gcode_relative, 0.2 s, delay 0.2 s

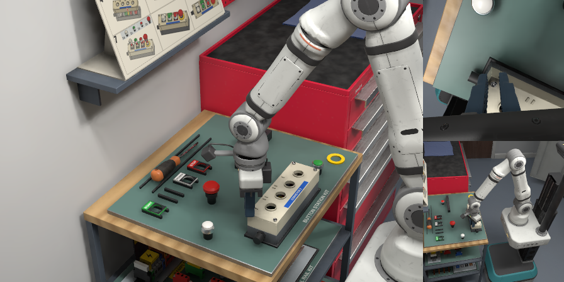R 425 24 889, 1 0 -100, 53 -85 1, 14. Base. Camera -116 1024 1799, 45 -71 -54, -85 -52 -3

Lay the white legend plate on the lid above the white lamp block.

G91 G1 X18.8 Y-7.8 Z5.1 A-0.1 B-0.7 C4.5 S54.1
